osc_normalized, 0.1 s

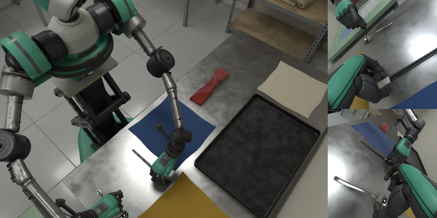R 526 -306 63, 1 18 -98, 0 98 18, 37, tips 15 11 113, 15 82 113, 6 44 75, -10 40 66, -21 39 60. L 550 -80 17, 0 -2 -100, 0 100 -2, 24, tips 15 -28 124, 21 -66 125, 4 -67 125, -13 -67 122, -27 -69 110. Base. Camera 828 -349 1042, -39 42 -82, 73 68 0

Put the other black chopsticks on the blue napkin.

[0.001, 0.003, -0.012, 0.000, 0.000, 0.000, 0.35, 0.001, 0.003, 0.010, 0.003, -0.009, 0.008, 0.000, 0.000, 0.000, 0.000, 0.000, 0.000, 0.000, 0.000, 0.000, 0.000, 0.000, 0.000, 0.000, 0.000, 0.000, 0.65, 0.000, 0.010, 0.003, 0.000, 0.000, 0.000, 0.000, 0.000, 0.000, 0.000, 0.008, 0.000, 0.000, 0.006, 0.000, 0.000, 0.000, 0.000]
